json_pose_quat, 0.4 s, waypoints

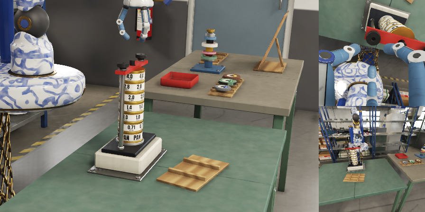R 406 -90 1130, 0 0 -100, -56 -83 0, 47, tips 0 -32 147, 28 16 146, -27 16 146. Base. Camera 427 -1747 1384, 3 96 -28, 100 -2 4
{"arm": {"position": [0.406, -0.090, 1.130], "rotation": [0.001, 0.956, -0.293, -0.001], "gripper": 0.047, "thumb": [0.000, -0.032, 0.147], "index": [0.028, 0.016, 0.146], "middle": [-0.027, 0.016, 0.146]}, "base": [0.000, 0.000, 0.000]}

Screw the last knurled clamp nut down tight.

{"arm": {"position": [0.355, -0.076, 1.173], "rotation": [0.001, 0.956, -0.293, -0.004], "gripper": 0.099, "thumb": [0.000, -0.058, 0.147], "index": [0.051, 0.029, 0.147], "middle": [-0.050, 0.029, 0.146]}}
